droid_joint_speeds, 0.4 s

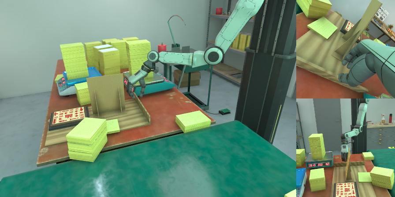R joints 50 21 71 20 -61 -34, 536 -427 883, 0 1 -100, 93 -36 0, 28, tips 20 32 148, 27 79 150, 5 79 150, -16 80 146. Torso joints 789. Base. Camera 1111 614 1439, -48 -76 -44, -83 55 -4

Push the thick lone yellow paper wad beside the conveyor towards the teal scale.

[-0.04, -0.16, 0.31, 0.10, -0.45, -0.42, 0.58, 0.000, -0.028, 0.002, 0.001, 0.030, 0.001, 0.000, 0.029, 0.002, 0.000, 0.028, 0.000, 0.000, 0.000, 0.000, 0.000]
